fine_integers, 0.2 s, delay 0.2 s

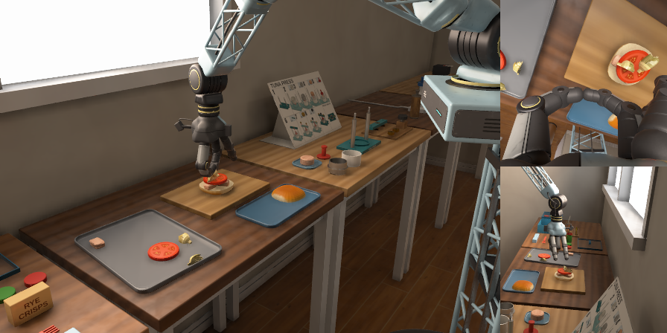R 748 18 124, 1 1 -100, -7 -100 -1, 0, tips 0 -12 158, 30 121 160, 0 8 160, -30 123 159. Base. Camera 380 1153 606, 20 -91 -36, -98 -21 0
74780,1813,12352,-31328,1168,-102,0,0,-1225,15832,3034,12129,15958,0,765,16046,-3034,12279,15869,0,0,0

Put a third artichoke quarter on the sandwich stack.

75206,7141,12097,-31154,3269,-110,3116,0,-2919,15884,3034,12514,15644,0,2621,16017,-3034,12413,15738,-3,0,-7
